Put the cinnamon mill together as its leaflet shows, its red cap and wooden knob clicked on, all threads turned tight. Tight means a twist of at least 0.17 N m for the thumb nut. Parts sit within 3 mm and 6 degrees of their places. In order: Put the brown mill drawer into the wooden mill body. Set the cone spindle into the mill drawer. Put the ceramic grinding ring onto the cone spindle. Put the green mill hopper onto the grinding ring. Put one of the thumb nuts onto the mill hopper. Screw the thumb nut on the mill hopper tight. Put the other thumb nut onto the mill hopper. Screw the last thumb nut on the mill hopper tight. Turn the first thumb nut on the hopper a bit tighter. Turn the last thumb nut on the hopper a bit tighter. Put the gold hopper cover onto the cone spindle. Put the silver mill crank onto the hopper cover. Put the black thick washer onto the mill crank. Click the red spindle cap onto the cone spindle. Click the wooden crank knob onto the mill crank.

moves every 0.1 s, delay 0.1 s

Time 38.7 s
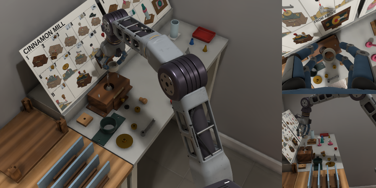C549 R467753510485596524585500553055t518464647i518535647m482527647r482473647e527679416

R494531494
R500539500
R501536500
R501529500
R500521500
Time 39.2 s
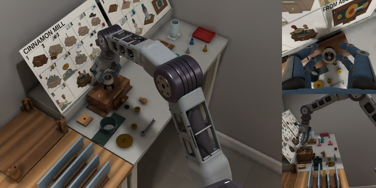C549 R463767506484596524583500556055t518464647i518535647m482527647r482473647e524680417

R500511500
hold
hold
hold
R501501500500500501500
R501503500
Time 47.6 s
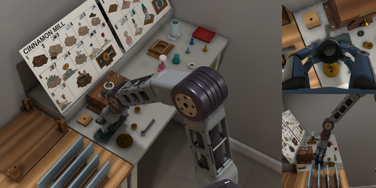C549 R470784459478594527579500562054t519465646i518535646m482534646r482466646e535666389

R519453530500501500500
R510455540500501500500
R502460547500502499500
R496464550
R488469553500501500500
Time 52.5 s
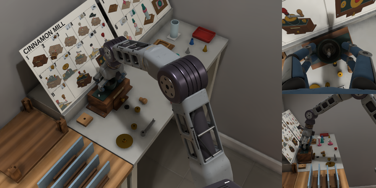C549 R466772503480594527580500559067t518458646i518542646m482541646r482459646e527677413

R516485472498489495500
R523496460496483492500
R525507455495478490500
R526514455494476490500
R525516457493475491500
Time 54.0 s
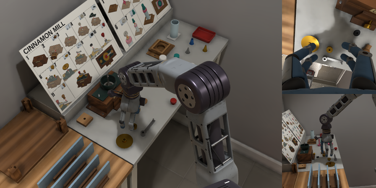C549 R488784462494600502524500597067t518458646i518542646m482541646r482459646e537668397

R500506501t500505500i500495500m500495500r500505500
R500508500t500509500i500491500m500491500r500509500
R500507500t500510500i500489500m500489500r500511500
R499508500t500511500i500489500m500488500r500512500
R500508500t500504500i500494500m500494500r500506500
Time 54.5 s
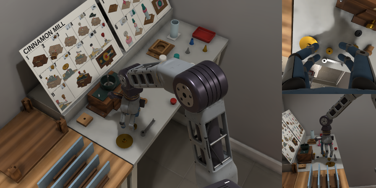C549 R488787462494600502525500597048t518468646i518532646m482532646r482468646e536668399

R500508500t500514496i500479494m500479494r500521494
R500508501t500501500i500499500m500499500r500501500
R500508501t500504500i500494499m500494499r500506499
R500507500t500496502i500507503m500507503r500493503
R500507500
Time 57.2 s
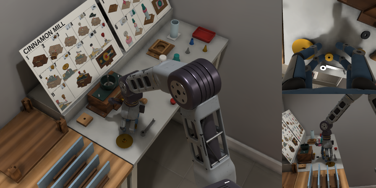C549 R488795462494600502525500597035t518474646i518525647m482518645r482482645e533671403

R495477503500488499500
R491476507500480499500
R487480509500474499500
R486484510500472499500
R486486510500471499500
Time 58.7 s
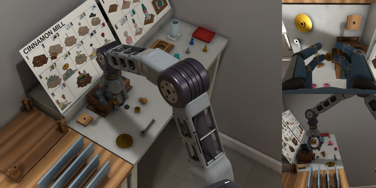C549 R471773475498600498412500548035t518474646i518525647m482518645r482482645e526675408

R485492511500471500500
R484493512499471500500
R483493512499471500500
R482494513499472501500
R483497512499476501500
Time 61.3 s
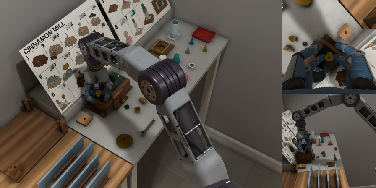C549 R456776485500600491400500492035t518474646i518525647m482517645r482483645e514687420

R494501501500546500500
R494501503500547500500
R495501504500547500500
R495501504500548500500
R496500505500548500500
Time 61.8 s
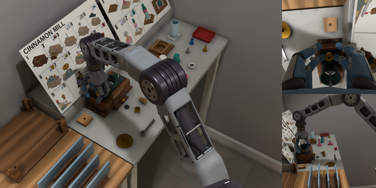C549 R453776486494600494424500565035t518474646i518525647m482517645r482483645e514687420

R497501506500548500500
R498501506501544500500
R499501504501529500500
hold
hold
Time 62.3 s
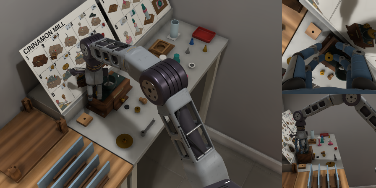C549 R451776488491600499486499599035t518474646i518525647m482517645r482482645e514686419

hold
R500499500499499500500t500503501i500498500m500503502r500497502
R500498499500495499500t500503499i500494498m500498500r500502500
R500499497502480494500t500502500i500498500m500505501r500495501
R500501494504462489500m500506500r500495500
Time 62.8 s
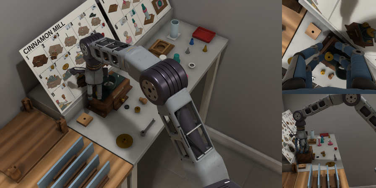C549 R452775489492600499488500599031t518476647i518523646m482519646r482481646e514686419

R501503492506451486500r500494501
R503502492509446487500m500502500r500498500
R505501492510445490500
R507501494509444494500m500499500r500501500
R509501496505444497500
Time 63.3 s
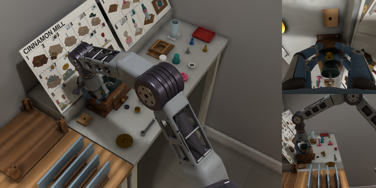C549 R453776485508598516413499550030t518477647i518523647m482524646r482476646e511685414

R509500498502444499500
R509500500500446500500
R509500501500451500500
R506500502500469500500
hold
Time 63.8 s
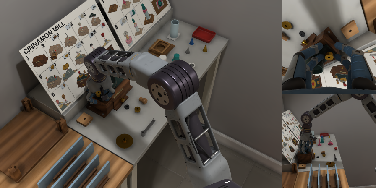C549 R458777485491598520408500461030t518477647i518523647m482523646r482477647e520677408

hold
hold
Rm500489500r500511499
Rm500483494r500517494
Rm500483494r500517494
Rm500483493r500517493
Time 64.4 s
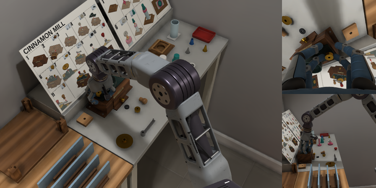C549 R458776485491598519409500458030t518477647i518523647m482518646r482482646e521677408

Rm500483493r500517493
hold
R500499499
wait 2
R497499498500519500500
R493500498500539500500
R490500499500551500500
R490499500500554500500
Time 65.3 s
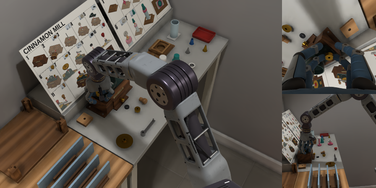C549 R456777484496598521402500482030t518477647i518523647m482518646r482482646e518678409

R490499503501557500500
R490500505501559500500
R492500507501560500500
R493499509500561500500
R495499510500560500500
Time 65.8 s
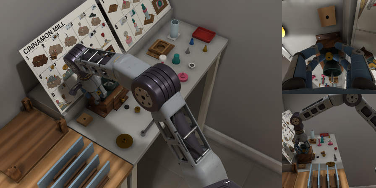C549 R452777486515598514433500574030t518477647i518523647m482517645r482482646e508687415

R497499510500556500500
R499499507501540500500
hold
R500499501500504500500
hold
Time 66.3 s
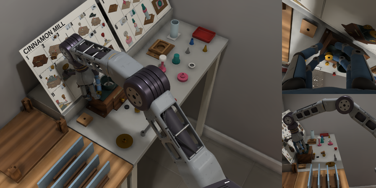C549 R451777489520598499505500600030t518477647i518523647m482517645r482482646e503697423

hold
R500499499501499500500m500485494r500516494
R500500499501495500500m500493498r500507498
R500499496500478500500m500499500r500499500
R501499493500460500500t500499500i500501500m500501500
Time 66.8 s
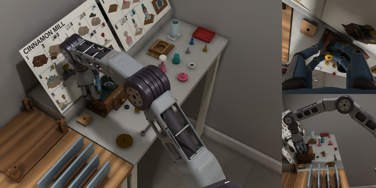C549 R451777489520598500502499600030t518477647i518523647m482517646r482482646e503696423

R503500490500447500500
R505500490500442500500t500498500i500502500m500501500r500500499
R507500492500440500500t500498500i500502500r500499500
R508500493500440500500t500499500i500501500m500500499
R510500495500441499500
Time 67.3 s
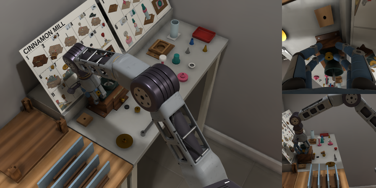C549 R453777485513598516424499565034t518475647i518525647m482520646r482480646e509685413

R510500498500442499500t500501500
R510500500499444500500
R509500501499448500500
R507499502500465500500
R502500501500484500500
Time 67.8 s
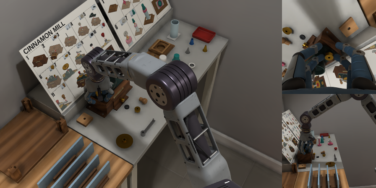C549 R457777484495598520402499479034t518475647i518525647m482520645r482479646e520678408

R500500500
Rm500500501
Rm500495502r500505501
Rm500483493r500516494
Rm500483493r500517493
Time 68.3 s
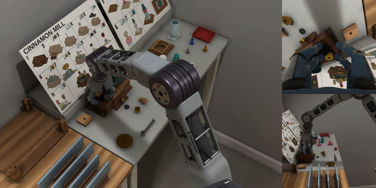C549 R458777485491598519410500457033t518475647i518525647m482519646r482480646e521677408

Rm500483493r500517493
Rm500483493r500517493
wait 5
R497499499500519500500
R493499498500539500500
R491500499501551500500
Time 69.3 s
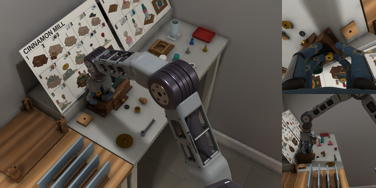C549 R457777485492598519406499466033t518475647i518525647m482517645r482482646e520677408

R490500501501554500500
R490499503500557500500
R491500505500559500500
R492500507501561500500
R493500508501561500500
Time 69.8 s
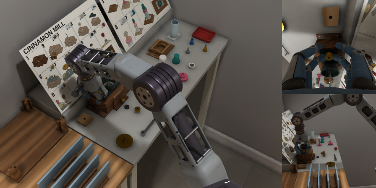C549 R453777485512598517418500558033t518475647i518525647m482517645r482482646e510685413

R495500509500559500500
R498499510500556500500
R499499507500540500500
R500499503501519500500
hold
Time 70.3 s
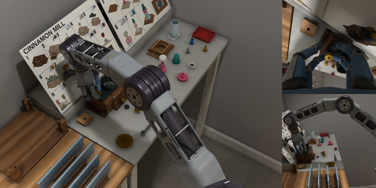C549 R451777489520598499504500600033t518475647i518525647m482517645r482482646e503697423

hold
R500499500500499500500m500485494r500515494
R500499499500495500500m500493498r500507498
R501499496500478500500m500500501r500501500
R501499492500459500500t500501500i500499500m500499500r500501500
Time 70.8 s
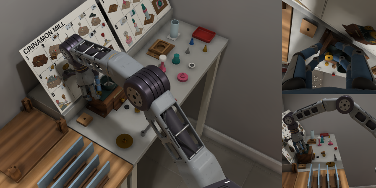C549 R451777489520598501499500600033t518475647i518525647m482517646r482481646e503697423

R503500491500447500500i500498500m500499500
R505501491500442499500t500501500m500498499
R507500492500440499500i500499500
R508500493499440500500
R510500495499441500500m500497499
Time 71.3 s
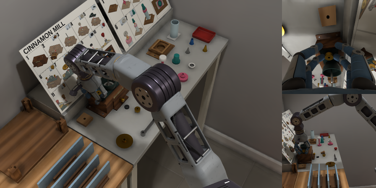C549 R453777485511598518417500556031t518477647i518523647m482519646r482481646e509686413

R510500498500442500500
R510500499500444500500m500497498r500503499
R509500501500448500500m500496498
R506499502500465500500
R502500501500484500500m500495499r500503499
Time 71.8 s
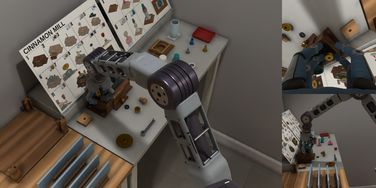C549 R457777485492598520407500464031t518477647i518523647m482519646r482481646e520678408

hold
Rr500504498
Rm500495501r500505501
Rm500484494r500515495
hold
R500500500m500484493r500515494
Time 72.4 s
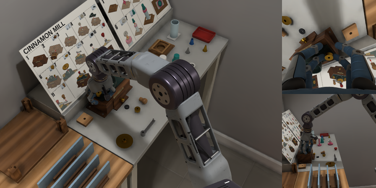C549 R458777485491598519410500457031t518477647i518523647m482517647r482481647e521677408

hold
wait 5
R497500499500520500500
R494500498500540500500
R491500499500551500500
R490500501500553500500
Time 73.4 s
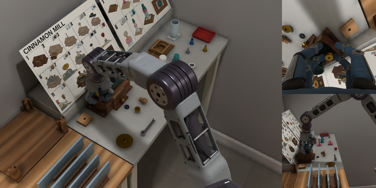C549 R456777484496598521401500483031t518477647i518523647m482517646r482482646e518678408

R490500503500557500500
R491500505500559500500
R492500507501561500500
R494500509501561500500
R496500509500559500500
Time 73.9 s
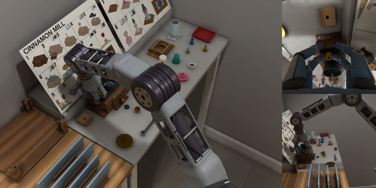C549 R453777486513598515425500566031t518477647i518523647m482517646r482482646e508687415

R498500510500556500500
R499500507500540500500
R500499503501519500500
R500499500
hold
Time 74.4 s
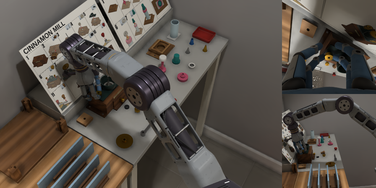C549 R451777489520598499505500600031t518477647i518523647m482517646r482482646e503697423

Rm500486494r500513495
R500499500500499500500m500494498r500506498
R500499500500498500500m500500501r500500501
R501500497500484500500t500499500i500501500m500501500r500499500
R501500493500465500500
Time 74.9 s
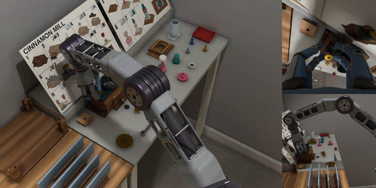C549 R451777489520598500502500600031t518477647i518523647m482518647r482480647e503697423

R502500491500450500500t500498500i500502500m500501499r500500499
R504500491500443500500t500498500i500502500r500499500
R507500491500440500500t500499500i500501500m500501500r500499500
R508500493500440500500t500501500
R509500495500441499500t500501500
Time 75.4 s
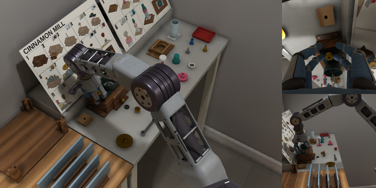C549 R453777485512598517421499561035t518474647i518525647m482520646r482479647e509686414

R510499497500442499500m500501500r500499500
R510499499499443500500m500504500r500496500
R509500501499446500500
R507501502500459500500
R504500500500478500500
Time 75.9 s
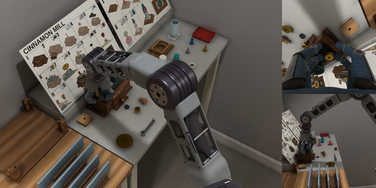C549 R457777485493598520405500468034t518475647i518525647m482523646r482476647e519678409

hold
Ri500499500
Rm500501501
Rm500490500r500510501
Rm500483494r500517494
Rm500483494r500518494
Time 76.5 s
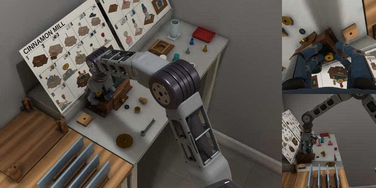C549 R458777485491598519410500457033t518475647i518525647m482523647r482477647e521677408

Rm500483493r500517493
Rm500483493r500517493
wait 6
R500499500
hold
R500498500
hold
hold
hold
R497499499501520500500
R493499499501540500500
